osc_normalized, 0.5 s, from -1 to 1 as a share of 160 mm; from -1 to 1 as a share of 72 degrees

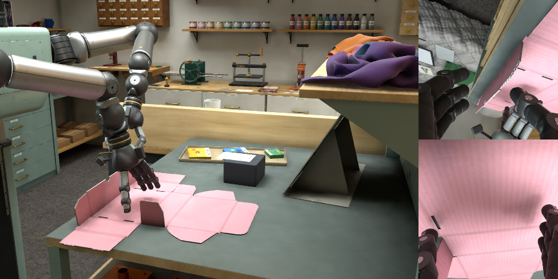R 592 -50 893, 28 8 -96, -14 99 4, 126, tips 0 -76 145, 23 74 147, 0 74 147, -23 74 147. L 428 111 958, 10 -55 -83, 93 36 -13, 52, tips 0 38 145, 23 -32 146, 0 -32 146, -23 -32 146. Base. Camera 1223 -973 1352, -40 88 -26, 91 41 0

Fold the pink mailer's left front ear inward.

[-0.022, 0.024, -0.015, 0.000, 0.000, 0.000, -1.00, 0.000, 0.000, 0.000, 0.000, 0.000, 0.000, 0.000, 0.000, 0.000, 0.000, 0.000, 0.000, -0.369, -0.047, -0.140, -0.042, -0.116, -0.162, 0.25, 0.000, -0.014, -0.002, 0.000, -0.004, -0.002, 0.000, 0.001, -0.001, 0.000, 0.001, -0.002, 0.000, 0.000, 0.000]
